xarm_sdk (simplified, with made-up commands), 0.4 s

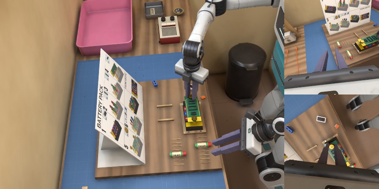R 488 27 115, 0 0 -100, -80 61 0, 21. L 435 346 193, 73 -16 -67, -21 -98 0, 30. Base. Camera 606 1026 1266, 6 -66 -75, -100 1 -9
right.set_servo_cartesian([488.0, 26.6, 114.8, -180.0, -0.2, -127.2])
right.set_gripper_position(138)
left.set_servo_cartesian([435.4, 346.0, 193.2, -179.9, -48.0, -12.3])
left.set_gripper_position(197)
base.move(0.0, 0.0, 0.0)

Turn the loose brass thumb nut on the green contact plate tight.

right.set_servo_cartesian([487.8, 26.6, 114.7, -180.0, -0.2, -133.7])
right.set_gripper_position(3)
left.set_servo_cartesian([435.4, 346.1, 193.1, -179.9, -48.0, -12.3])
base.move(-0.2, 0.0, 0.0)
